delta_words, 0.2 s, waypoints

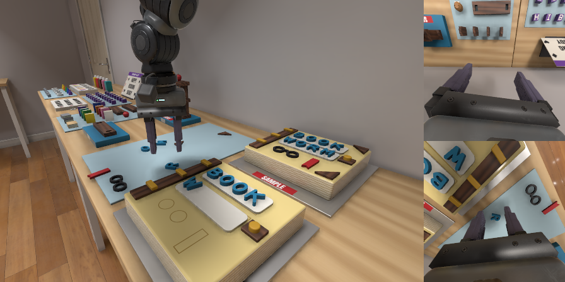R -103 195 439, 0 100 0, -99 0 -17, 44. L -307 20 1224, 0 100 0, -50 0 87, 94. Base. Camera 287, 0 39 92, 100 1 0

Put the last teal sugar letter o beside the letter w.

R left 29 down 9 away 47 cw 14 L right 0 B500500500
